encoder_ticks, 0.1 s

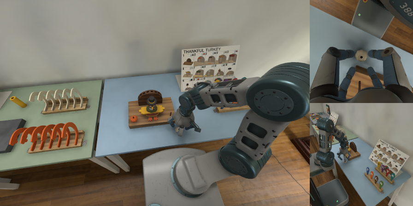R joints 82 -112 8 138 0 34 -40, 311 -33 66, 0 0 -100, 35 94 0, 58, tips 0 -39 157, 38 0 158, 0 38 157, -38 0 158. Torso joints 580. Base. Head -7 54. Camera 12 154 742, 58 -8 -81, -13 -99 0
2979,775,2144,3618,2048,2431,1597,58,0,-39,157,38,0,158,0,38,157,-38,0,158,580,0,0,2048,1963,2664

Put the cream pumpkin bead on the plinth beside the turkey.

2975,778,2167,3622,2048,2403,1597,58,0,-38,158,39,0,158,0,38,157,-39,0,158,580,0,0,2048,1963,2664
